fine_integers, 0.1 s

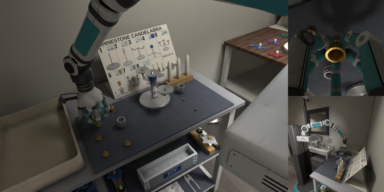R 687 196 916, 0 0 -100, 7 -100 0, 31, tips 0 -23 146, 21 -7 146, 14 18 146, -14 20 146, -23 -7 147. Base. Camera 85 414 1437, 63 -50 -59, -68 -73 -10
68673,19648,91625,31360,1127,11,3086,0,-2315,14618,2107,-720,14595,1379,1832,14639,-1424,1957,14618,-2284,-736,14667,0,0,0

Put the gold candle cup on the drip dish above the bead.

68436,17462,94311,30711,6420,3,1603,0,-1595,14280,1107,-320,14095,579,832,14039,-724,957,14118,-1084,-436,14067,-12,-14,0
